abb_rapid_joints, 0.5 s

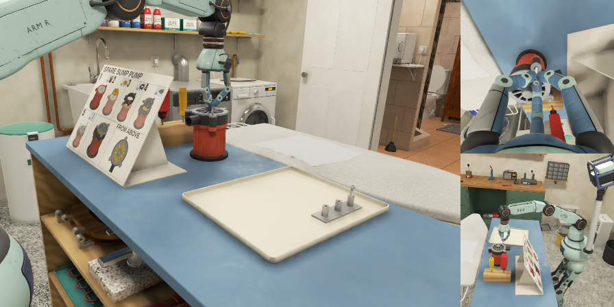R joints -16 55 36 -1 84 -121, 654 187 186, 0 0 -100, -73 68 0, 0, tips 0 -9 146, 6 3 146, -7 4 146. Torso joints 312. Base. Camera 2 -598 358, 65 70 -31, 74 -67 4
MoveAbsJ [-16.1,55.0,36.4,-1.3,83.6,-121.0], vmax, fine, tool0;
g_MoveTo 0.2;
Set_thumb [0.0,-9.5,145.5];
Set_index [5.9,3.2,145.6];
Set_middle [-7.3,3.7,146.0];
Set_torso [312.4];
Set_base [0.0,0.0,0.0];

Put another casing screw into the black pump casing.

MoveAbsJ [-16.0,54.9,38.6,-1.3,81.5,-121.0], vmax, fine, tool0;
g_MoveTo 0.0;
Set_thumb [0.0,-4.9,143.4];
Set_index [-1.0,-0.7,141.7];
Set_middle [-0.2,-1.0,142.0];
Set_base [0.0,0.1,0.0];
